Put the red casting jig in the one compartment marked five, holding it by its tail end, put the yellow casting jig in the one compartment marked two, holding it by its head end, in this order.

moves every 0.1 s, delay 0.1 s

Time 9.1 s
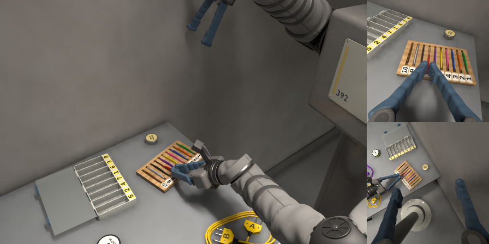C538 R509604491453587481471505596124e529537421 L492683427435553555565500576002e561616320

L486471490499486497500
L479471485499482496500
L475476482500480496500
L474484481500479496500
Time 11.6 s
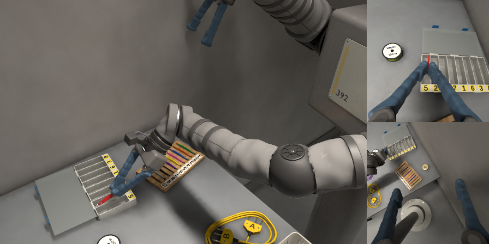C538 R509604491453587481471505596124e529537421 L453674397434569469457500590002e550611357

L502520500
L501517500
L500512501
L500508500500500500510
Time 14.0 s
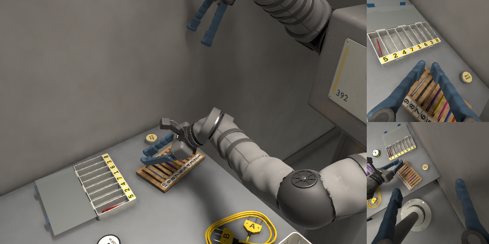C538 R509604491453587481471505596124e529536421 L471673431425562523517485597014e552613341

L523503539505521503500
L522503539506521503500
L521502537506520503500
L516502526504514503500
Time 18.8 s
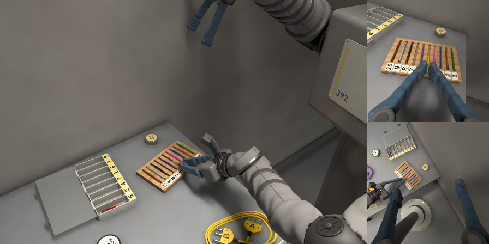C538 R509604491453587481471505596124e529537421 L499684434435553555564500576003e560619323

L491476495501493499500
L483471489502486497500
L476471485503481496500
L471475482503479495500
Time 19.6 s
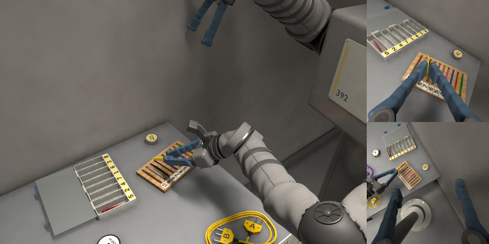C538 R509604491453587481471505596124e529537421 L484670425424557532533492594003e557614327

L468502479503478496500
L467502479503478496500
L468503480502479496500
L468503480502479495500
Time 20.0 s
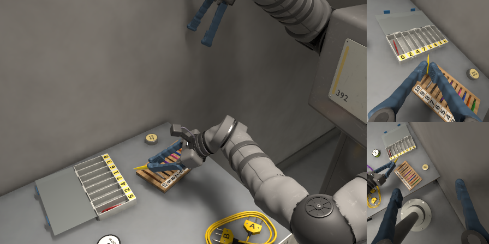C538 R509604491453587481471505596124e529537421 L472671417421560513507487599003e555617334

L468503480502479495500
L469503479503478495500
L469503480503478496500
L469503480503478496500
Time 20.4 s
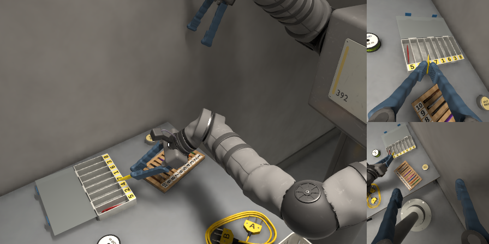C538 R509604491453587481471505596124e529537421 L463672411423564497484485597003e554617341

L469503480502479496500
L471503481502480496500
L480502487501486497500
L490500493
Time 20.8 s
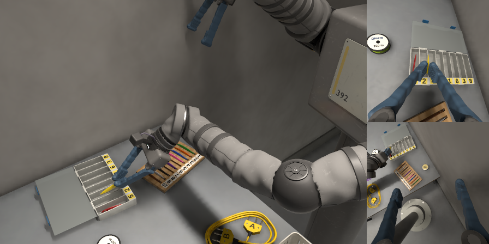C538 R509604491453587481471505596124e529537421 L451673403431569479456483588003e552616358

hold
hold
L500500500500500501500
hold
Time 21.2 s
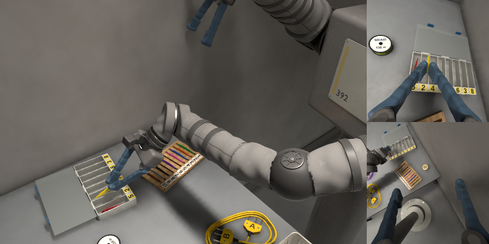C538 R509604491453587481471505596124e529537421 L449673402432570476453484586003e552616359

hold
L501509501
L502518502
L502521502
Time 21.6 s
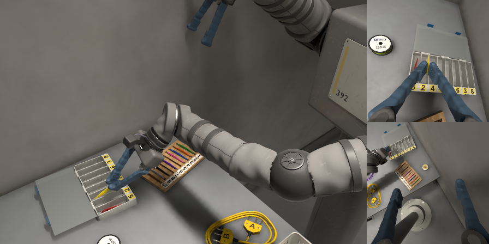C538 R509604491453587481471505596124e529537421 L449674402432569476453483586003e552616359

L501517501
L500512500
L500508500500500500510
L500504500500500500508
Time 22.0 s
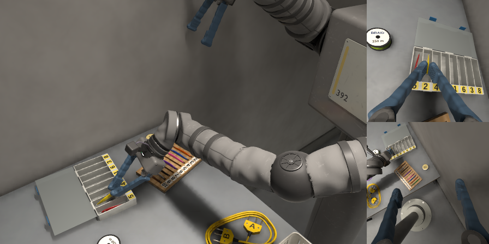C538 R509604491453587481471505596124e529537421 L450681403432569476453483586003e553619361

hold
hold
hold
hold
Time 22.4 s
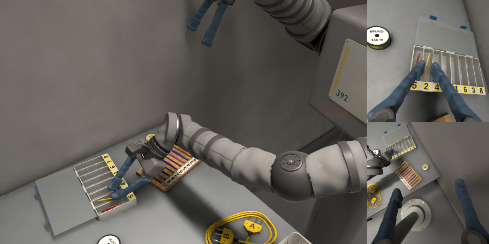C538 R509604491453587481471505596124e529537421 L450681403432569476453483586014e553620361

hold
hold
hold
L502482501
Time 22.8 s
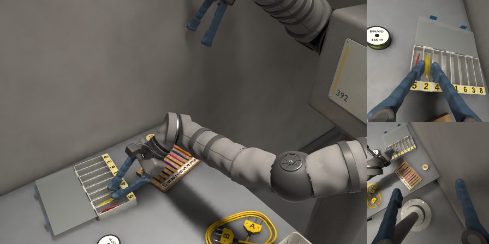C538 R509604491453587481471505596124e529537421 L450681403432569476453483586014e553620361

L504464502500500500540
L508451504500500500540e493481483
L513450505500500500540e494480484
L518451508500500500540
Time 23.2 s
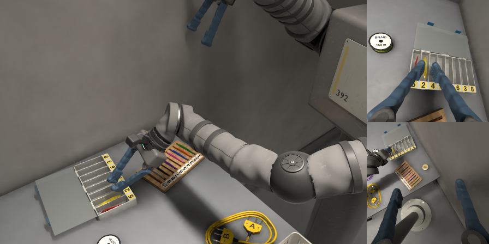C538 R509604491454587481471505596124e529536421 L452670403432569476453483586016e551614356

L520455508500500499540
L515469506500500499540
L508485503500500499540
L502496501500499500540
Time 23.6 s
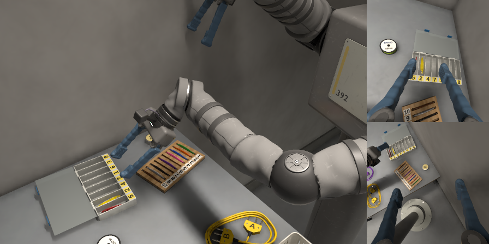C538 R509604491454587481471505596124e529536421 L458656406432569477453483587070e550611353

L500499500500499500540
L500500500500500500525
hold
hold
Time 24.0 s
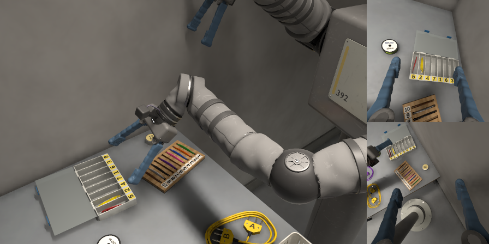C538 R509604491453587481471505596124e529537421 L458655406432570477453483586124e550611353

hold
hold
hold
hold
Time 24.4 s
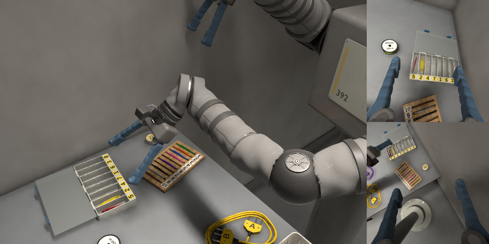C538 R509604491453587481471505596124e529537421 L458655406432570477453483587124e550611353

hold
hold
hold
hold
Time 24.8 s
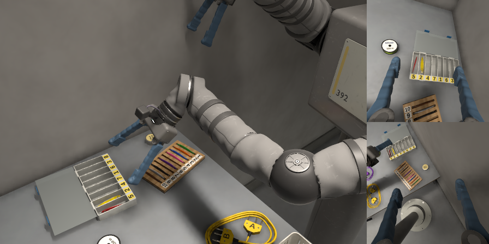C538 R509604491453587481471505596124e529537421 L458655406432570477453483587124e550611353

done
